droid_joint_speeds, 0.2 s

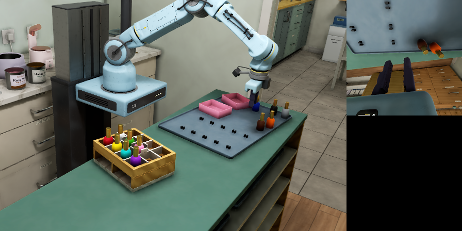R joints -17 50 -27 73 2 75 -37, 683 27 1020, 0 0 -100, -6 100 0, 26. Torso joints 580. Base. Camera 1105 -1252 1524, -47 78 -41, 84 54 7

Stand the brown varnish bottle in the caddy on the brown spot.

[-0.18, 0.23, 0.10, -0.46, -0.14, 0.23, 0.08, 0.64, 0.000, 0.000, 0.000, 0.00]
